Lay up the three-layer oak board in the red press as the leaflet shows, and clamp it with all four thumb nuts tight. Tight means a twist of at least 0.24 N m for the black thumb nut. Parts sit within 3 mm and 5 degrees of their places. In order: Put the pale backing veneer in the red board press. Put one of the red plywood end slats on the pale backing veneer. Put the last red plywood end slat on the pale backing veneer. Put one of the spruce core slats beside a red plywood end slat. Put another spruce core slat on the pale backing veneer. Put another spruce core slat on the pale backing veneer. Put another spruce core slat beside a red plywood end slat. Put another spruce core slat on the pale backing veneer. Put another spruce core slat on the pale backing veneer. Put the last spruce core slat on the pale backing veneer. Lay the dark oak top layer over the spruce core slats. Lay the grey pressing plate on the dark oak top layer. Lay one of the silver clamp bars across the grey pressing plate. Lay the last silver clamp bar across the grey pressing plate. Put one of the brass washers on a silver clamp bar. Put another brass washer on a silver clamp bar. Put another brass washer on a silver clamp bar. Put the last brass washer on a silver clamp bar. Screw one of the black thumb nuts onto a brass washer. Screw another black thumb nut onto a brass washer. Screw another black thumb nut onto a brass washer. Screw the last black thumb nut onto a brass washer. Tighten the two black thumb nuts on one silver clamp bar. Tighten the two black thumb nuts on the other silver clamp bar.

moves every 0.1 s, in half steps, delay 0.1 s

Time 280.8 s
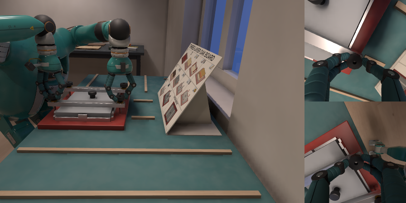C521 R409562428500600500418500557025t500479645i512521646m488522647e363510370 L471563431500600500597500523025t500521645i512481646m488478646e443510500

R498500500500612500500t500518493i500488496m500484495 L499498496498612500500
R498500500500612500500t500520492i500486495m500482494e496490501 L497498495498612500500
R498500500500610500500t500522490i500484494m500480493 L497498495500612500500
R498500500500610498500t500524489i500483494m500479492 L495498495500612498500
R498500500500612498500 L495498495498612498500
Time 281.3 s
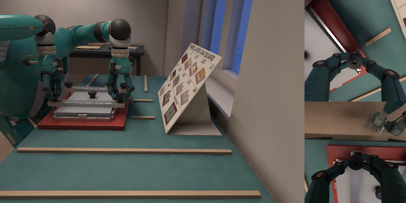C521 R409562428500600500509500600025t500479645i512521646m488522646e362508370 L471563431500600501568500426025t500521645i512481646m488478646e442511499

R500500500502612500500t500521491i500485495m500481493e497492503 L495498497498612500500
R500498500502612500500t500520492i500486496m500482494 L493498497500612500500
R498498500500612500500t500521491i500485495m500481494 L493498497500612500500
R500500502500612500500t500524490i500483494m500479493 L494498499500614500500
R500500502500610500500e500490502 L494498499500612500500
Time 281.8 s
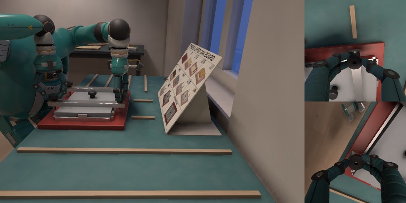C521 R408562429500600500591500541025t500479645i512520646m488522647e362507370 L471564431500600500468500405025t500521645i512481646m488478646e442511500

R500498502500610500500t500521491i500486495m500481493 L494498499500612500500
R500500502500612500500t500523490i500484494m500480493 L494498501498612500500
R500500502500612500500t500517493i500489496m500484495 L494498501498612502500
R500500502500612500500t500518493i500488496 L495498503500612502500
R500500500500612498500t500520492i500486496m500482494e497488503 L497498503500612500500
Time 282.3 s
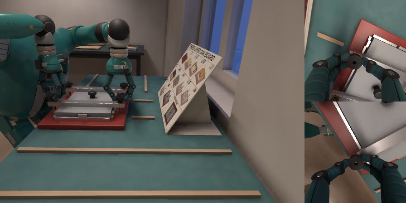C521 R409562429500600500573500432025t500479645i512520646m488522647e362506371 L470564431500600500400500492025t500521645i512480646m488478646e443511500

R500500500500612498500t500523490i500485494m500480493 L497498503500612500500
R500500500500610500500 L498498502500612500500
R502500500502610500500t500520492i500486495m500482494 L498498502500610500500
R502500500500600500500t500518493i500489496m500484494 L498498502500600500500
R500500500500584500500t500516494i500490497m500485495 L500498502500584500500t500477490i500516494m500519493
